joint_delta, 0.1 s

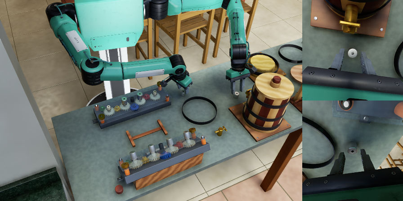R joints 82 -16 -94 76 -88 71 -30, 423 306 47, -16 27 -95, -87 -50 1, 39. L joints 84 92 -96 109 77 -62 32, 492 570 45, 30 4 -95, 18 -98 1, 40. Torso joints 587. Base. Camera 1423 -75 1092, -67 14 -73, 21 98 -1

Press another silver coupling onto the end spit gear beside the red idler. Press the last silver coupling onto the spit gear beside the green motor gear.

R485501488496490485490500 L484494491496484522510500 B500500500
